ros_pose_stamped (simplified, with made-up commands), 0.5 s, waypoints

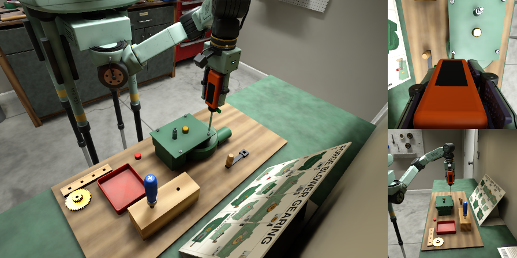R 661 108 269, 2 0 -100, -100 4 -2, 41. Camera 994 -318 623, -51 54 -68, 67 74 8
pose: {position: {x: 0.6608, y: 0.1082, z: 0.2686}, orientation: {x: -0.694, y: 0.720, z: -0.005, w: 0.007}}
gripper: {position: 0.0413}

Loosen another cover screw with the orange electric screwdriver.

pose: {position: {x: 0.6598, y: 0.0133, z: 0.2769}, orientation: {x: -0.694, y: 0.720, z: -0.005, w: 0.008}}
gripper: {position: 0.0319}
